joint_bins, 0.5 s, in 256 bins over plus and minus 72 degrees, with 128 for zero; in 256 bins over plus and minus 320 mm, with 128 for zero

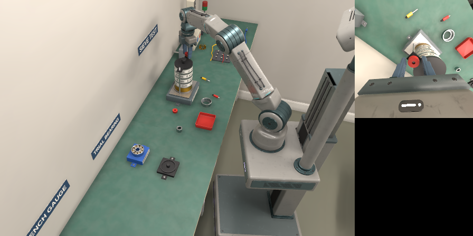R joints 32 40 -31 69 20 77 86, 455 -457 1036, 0 0 -100, -53 85 0, 39. Torso joints 482. Base. Camera 430 909 1927, 4 -70 -71, -100 -5 -1

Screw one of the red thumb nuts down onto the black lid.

140 125 150 128 113 125 29 91 128 128 128 128
